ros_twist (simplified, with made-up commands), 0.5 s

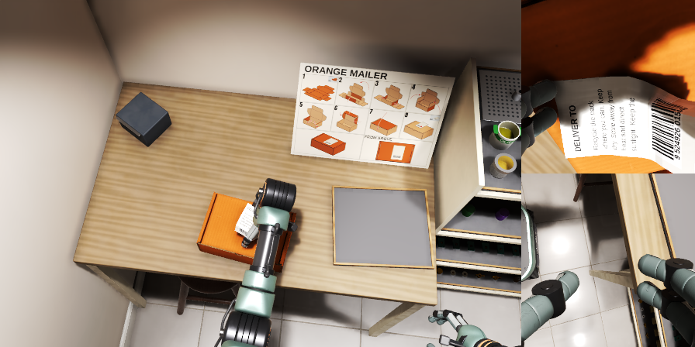R 404 -166 211, 27 39 -88, 96 -4 28, 44, tips 0 -31 146, 12 30 146, -12 30 147. L 605 290 102, 0 20 -98, -93 35 7, 97, tips 0 67 140, 12 -46 146, -12 -48 146. Base. Camera 167 178 1398, 41 10 -91, 23 -97 0

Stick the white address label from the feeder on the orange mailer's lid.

right_twist: {linear: {x: 0.000, y: -0.001, z: 0.000}, angular: {x: 0.00, y: 0.00, z: 0.00}}
right_gripper: {position: 0.044}
right_thumb: {thumb_x: 0.000, thumb_y: 0.000, thumb_z: 0.000}
right_index: {index_x: 0.000, index_y: 0.000, index_z: 0.000}
right_middle: {middle_x: 0.000, middle_y: 0.000, middle_z: 0.000}
left_twist: {linear: {x: -0.012, y: 0.005, z: -0.004}, angular: {x: 0.00, y: 0.00, z: 0.01}}
left_gripper: {position: 0.071}
left_thumb: {thumb_x: 0.000, thumb_y: -0.039, thumb_z: 0.007}
left_index: {index_x: 0.000, index_y: 0.017, index_z: -0.001}
left_middle: {middle_x: 0.000, middle_y: 0.017, middle_z: -0.001}
cmd_vel: {linear: {x: 0.000, y: 0.000}, angular: {z: 0.000}}
